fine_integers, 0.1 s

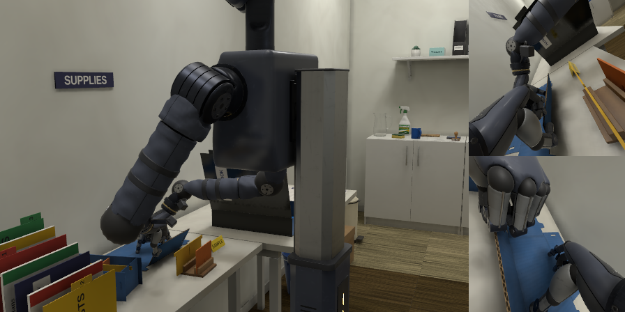R 539 -161 14, 2 1 -100, 68 73 3, 70, tips 14 -14 121, 16 99 125, 6 44 74, -10 40 67, -22 39 60. L 444 -89 53, 10 -30 -95, -28 91 -31, 2, tips 17 -22 107, 20 -35 72, 6 -44 74, -10 -40 66, -21 -39 60. Base. Camera -498 1073 577, 49 -86 -15, -87 -50 -1
53910,-16071,1374,11451,29079,321,7000,1405,-1367,12139,1551,9915,12543,587,4352,7406,-1027,4013,6651,-2165,3903,6020,44422,-8935,5253,-4616,30155,-4861,248,1706,-2181,10675,1991,-3500,7191,610,-4359,7396,-1016,-4028,6603,-2135,-3911,5968,0,0,0

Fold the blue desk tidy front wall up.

53811,-16570,962,11118,29351,256,6090,1882,-765,12315,1571,9204,12661,588,4351,7396,-1040,4018,6713,-2138,3904,6005,42796,-8454,3594,-4646,30296,-4533,282,1650,-2235,10606,1994,-3499,7181,658,-4355,7414,-1019,-4030,6633,-2101,-3912,5994,8,1,1
